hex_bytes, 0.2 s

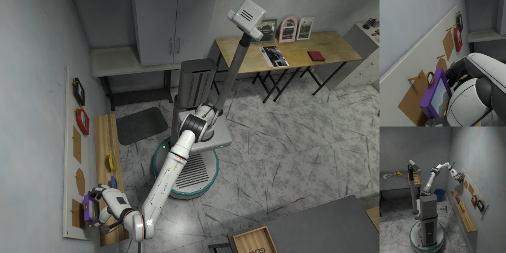R -299 983 151, -73 66 -19, -25 0 97, 94, tips 22 11 177, 30 126 178, 6 126 178, -17 119 173, -39 121 155. Base. Camera 1419, 11 85 51, 99 -12 0

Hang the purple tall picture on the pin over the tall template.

8257C68028008008006C1800800800800800800800800800800800800800800800800800800
